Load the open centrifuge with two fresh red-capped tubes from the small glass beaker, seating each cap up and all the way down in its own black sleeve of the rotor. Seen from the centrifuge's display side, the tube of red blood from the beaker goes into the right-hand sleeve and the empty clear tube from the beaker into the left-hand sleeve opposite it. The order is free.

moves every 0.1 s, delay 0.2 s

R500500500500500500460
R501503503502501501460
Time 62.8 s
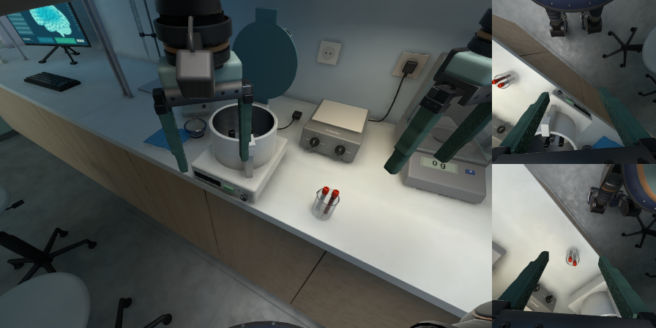C545 R564554303501600501403501474080e617511259 L488556306500600500404500474080e426508274

R504508507504502502460
R508516514508503503500
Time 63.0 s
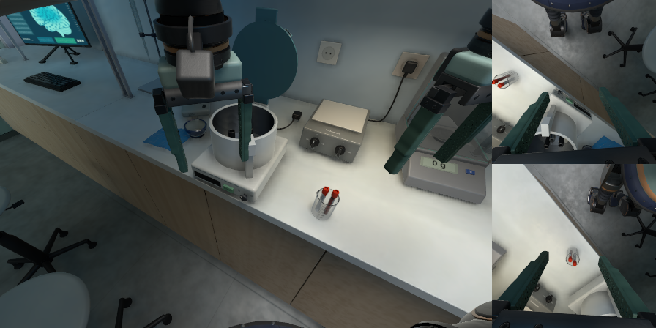C545 R564555304500600503403500475080e618511259 L489556306500600500404500474080e426508274

R512525522513505503500
R512527524514505503500
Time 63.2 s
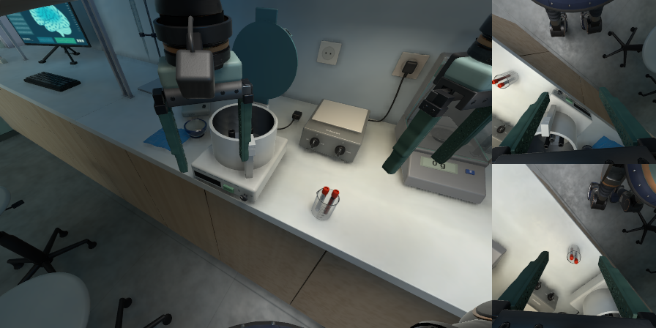C545 R566557306498600507403500477080e620516259 L488556306500600500404500474080e426508274

R510524522512504502460e514542505
R506520518510503501500e508531503
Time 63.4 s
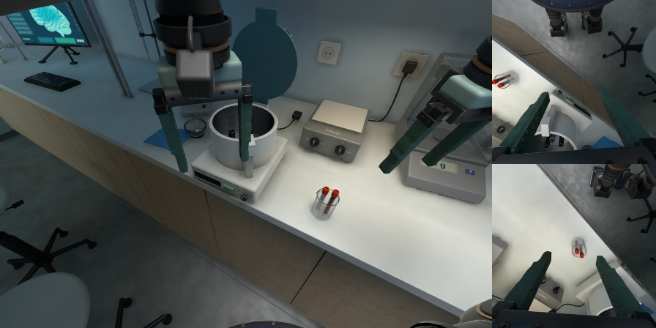C545 R569565313495598520402499482058e625527260 L488556306500600500404500474080e425508274

R503516514507501501500
R502515512506500500500
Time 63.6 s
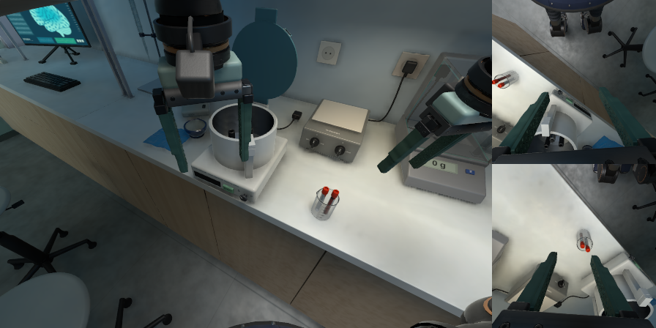C545 R570568316495597525401500483045e627535261 L488556306500600500403500474080e425508274

R502518514506499500500
R497523516504495501500
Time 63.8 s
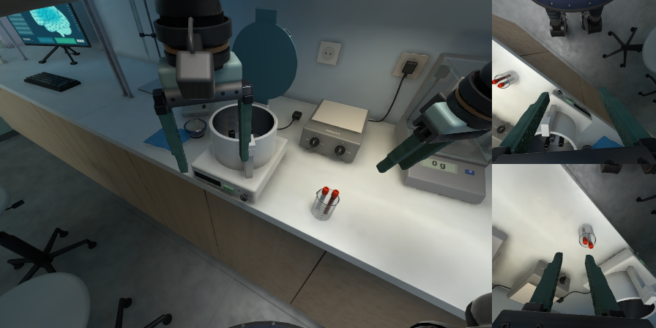C545 R570572319495595530401500483032e627537260 L488556306500600500404500474080e425508274

R490531519502490501500
R484533518499486500500
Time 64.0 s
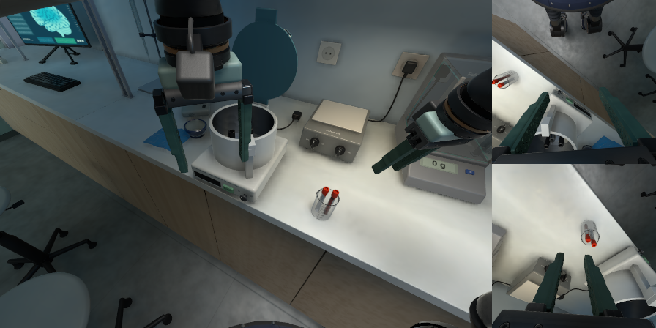C545 R570576322493594532402500480032e628537259 L488556306500600500404500474080e425508274

R482529513496485498500
R481525508494485497500
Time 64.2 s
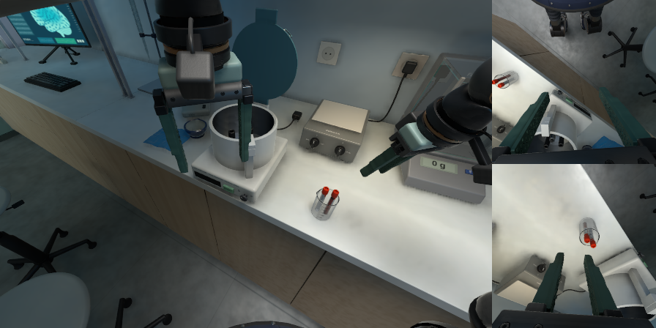C545 R567584326490595531405500470032e627542264 L488556306500600500404500474080e425508274

R481525507494485497500
R484521505495487497500
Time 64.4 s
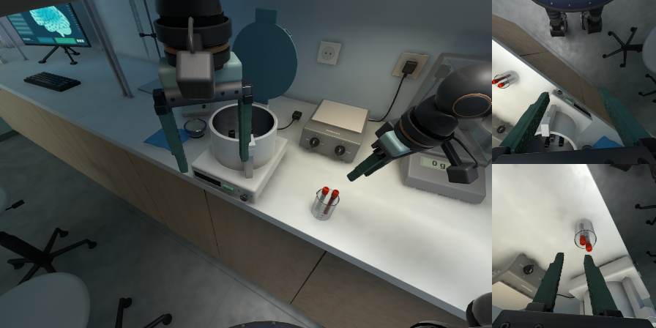C545 R562591328489596524410500457032e625553274 L488556306500600500404500474080e425508274

R488516503496490498500
R493509502498494499500
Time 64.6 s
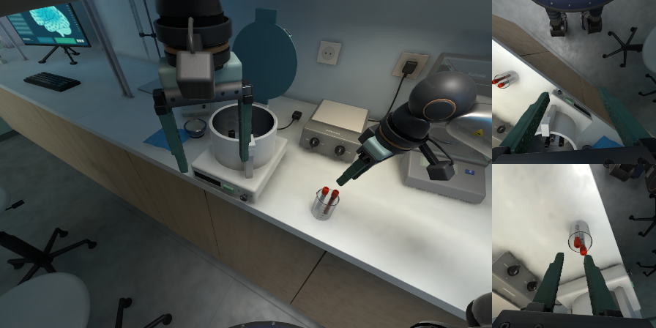C545 R559594329489597520413500450032e621562280 L488556306500600500404500474080e425508274

R497504501
hold
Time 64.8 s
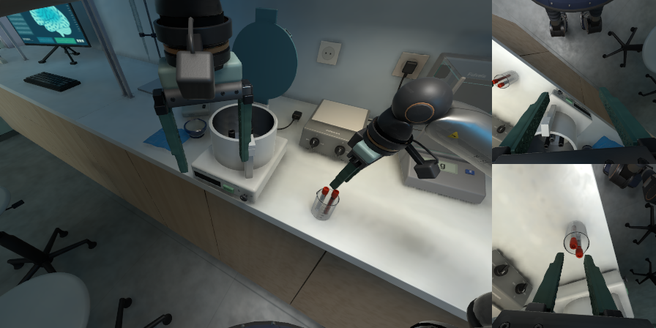C545 R557597330488598517416500446032e619564282 L488556306500600500404500474080e425508274

hold
hold
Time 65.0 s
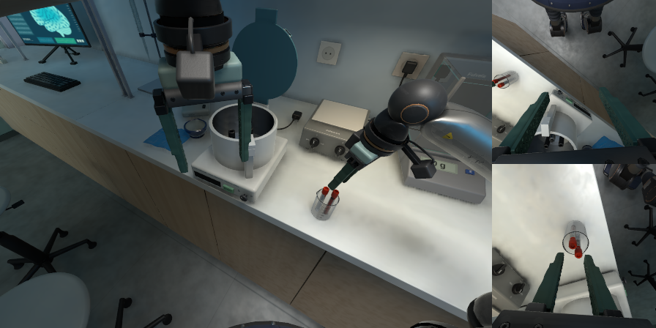C545 R557597330488598517416500446032e619565283 L488556306500600500404500474080e425508274

R502506500
R503514500
R502520499
